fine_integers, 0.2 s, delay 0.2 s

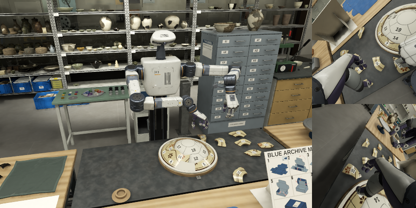R 420 199 104, 7 -6 -100, 9 99 -6, 55, tips 15 12 124, 24 81 125, 7 82 125, -10 40 66, -22 39 60. L 451 370 212, -33 0 -94, -94 0 33, 42, tips 16 -18 124, 24 -75 125, 7 -75 126, -10 -40 66, -21 -39 60. Base. Camera 1651 -295 849, -91 14 -40, 16 99 -2
41959,19905,10422,1347,30693,-918,5472,1508,1173,12431,2386,8132,12510,664,8159,12548,-970,4047,6581,-2160,3932,5991,45101,36973,21242,20306,-20387,-3471,4193,1559,-1845,12447,2373,-7530,12518,662,-7546,12553,-978,-3993,6579,-2139,-3864,5974,0,0,0

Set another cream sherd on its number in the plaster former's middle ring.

42057,19651,10426,1353,30709,-853,5463,1524,1212,12429,2384,8148,12511,661,8170,12549,-974,4071,6501,-2143,3941,5993,45191,36656,21326,20314,-20392,-3533,4202,1553,-1857,12447,2370,-7535,12515,652,-7537,12541,-981,-3997,6576,-2098,-3912,5943,-79,3383,239
